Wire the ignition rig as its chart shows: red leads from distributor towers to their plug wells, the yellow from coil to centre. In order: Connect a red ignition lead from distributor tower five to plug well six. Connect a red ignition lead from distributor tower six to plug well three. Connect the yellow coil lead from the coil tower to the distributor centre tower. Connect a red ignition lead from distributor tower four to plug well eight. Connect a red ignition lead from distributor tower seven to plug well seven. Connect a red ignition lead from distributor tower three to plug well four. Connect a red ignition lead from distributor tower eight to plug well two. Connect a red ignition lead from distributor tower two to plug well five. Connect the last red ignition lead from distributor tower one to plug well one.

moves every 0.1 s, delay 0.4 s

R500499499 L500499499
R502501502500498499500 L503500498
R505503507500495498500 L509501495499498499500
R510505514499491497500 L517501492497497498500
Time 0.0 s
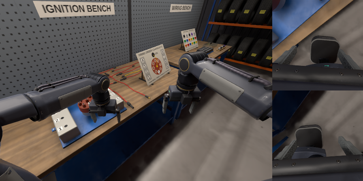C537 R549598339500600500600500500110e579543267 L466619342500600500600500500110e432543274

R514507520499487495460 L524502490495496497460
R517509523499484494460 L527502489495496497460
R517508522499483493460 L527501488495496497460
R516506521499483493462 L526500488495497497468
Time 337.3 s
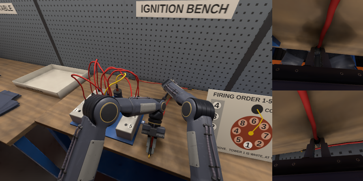C537 R581646433546571553425500566014e561583326 L519646316482571431597500475014e475568313

R499492499 L499492499
R499484498 L499484499
R499473496501502502500 L499476497502501499500
R500466491502504506500 L500471493503503499500
R500463482503506510500 L500473486506504497500
R500467473504508513500 L500479481509506496500
R498469465504510515500 L497485477512507494500
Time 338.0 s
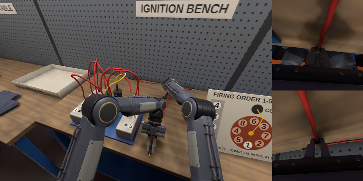C537 R581643433546571553425500566013e561582326 L519643316483571431597500475014e474567312

R497472460503511516500 L495488476514507493500
R494473457502511516500 L491487478516507492500
R490476457502511516500 L488485483516507491500
R485477459502511516500 L482481490516507490500
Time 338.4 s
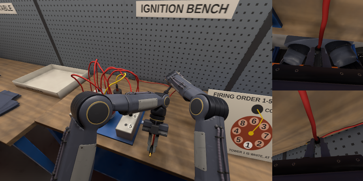C537 R581630426541574553431487571013e565571318 L519633311482577439595499470014e471558304

R481478462502511516500 L477478496516506491500
R477479466502511516500 L472474502515506491500
R474479468502512516500 L467471508515507491500
R472481472501511515500 L463470513515506491500
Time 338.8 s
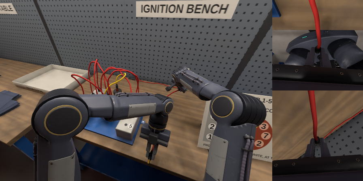C537 R579619410532580551448470580013e571557304 L516628303486590459591496460014e461547291

R471482474501511515500 L460470516515506491500
R470483474502512516500 L456471518514506491500
R468483474502512516500 L454474519514506491500
R469485475501511515500 L453479518514505491500
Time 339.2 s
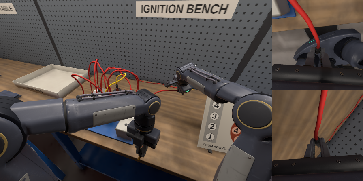C537 R571610395521585549470458586013e573549290 L505617304496598481587494450014e443541275

R471487476501511515500 L452484517514505491500
R472488474502512516500 L450489515514505491500
R472488473502512516500 L450495512513505492500
R474490472501512515500 L450502510513504492500
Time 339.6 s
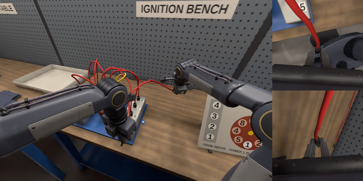C537 R558603385509587549495451587013e574545281 L488606311509600502581494442014e426542256

R475492472501512515500 L451507508513504492500
R476493471501512515500 L452510507513504492500e490516468
R476493470501512516500 L454511506512504492500
R475495470501512515500 L459511507511503492500
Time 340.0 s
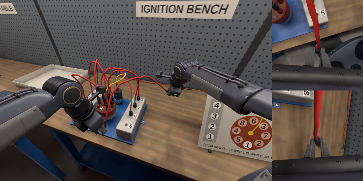C537 R547598375498587550521451585013e576543272 L467601318523595520576495435014e418547237

R474496471501513515500 L464508509511503493500
R471498471500513515500 L470503512511503493500
R468499471500513515500 L476496517510502493500
R464500473501513514500 L484486523509501494500
